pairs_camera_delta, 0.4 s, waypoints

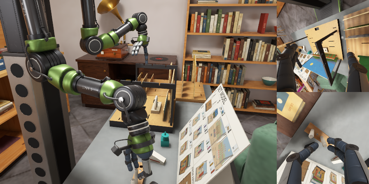R -4 243 638, -9 86 50, -54 -46 71, 22, tips 0 -20 145, 12 19 147, -12 19 147. L 16 -209 1261, -12 97 -20, 51 23 83, 126, tips 0 75 146, 12 -74 147, -12 -75 147. Base. Camera 529, 0 -93 -38

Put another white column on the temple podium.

R: position x=+0 y=+9 z=+4 rotation rx=-0.2 ry=+0.1 rz=+0.0 grip=-2 thumb thumb_x=+0 thumb_y=+2 thumb_z=+0 index index_x=+0 index_y=-3 index_z=+0 middle middle_x=+0 middle_y=-2 middle_z=+0 | L: position x=+0 y=+0 z=+0 thumb thumb_x=+0 thumb_y=+0 thumb_z=+0 index index_x=+0 index_y=+0 index_z=+0 middle middle_x=+0 middle_y=+0 middle_z=+0 | base forward=+0 left=+0 turn_left=+0.0
